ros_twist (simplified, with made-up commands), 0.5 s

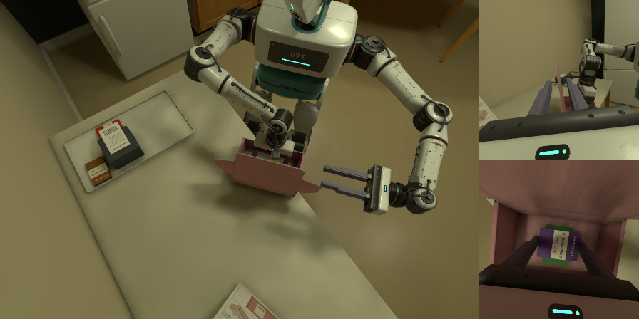R 497 -3 814, 26 -1 -97, -2 -100 1, 99. L 565 165 1054, 0 -100 0, -100 0 0, 37. Base. Camera 885 -13 1808, -37 -9 -92, -27 96 1

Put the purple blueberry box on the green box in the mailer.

right_twist: {linear: {x: 0.000, y: 0.000, z: -0.011}, angular: {x: 0.00, y: 0.01, z: 0.00}}
right_gripper: {position: 0.112}
left_twist: {linear: {x: 0.000, y: 0.000, z: 0.000}, angular: {x: 0.00, y: 0.00, z: 0.00}}
left_gripper: {position: 0.037}
cmd_vel: {linear: {x: 0.000, y: 0.000}, angular: {z: 0.000}}
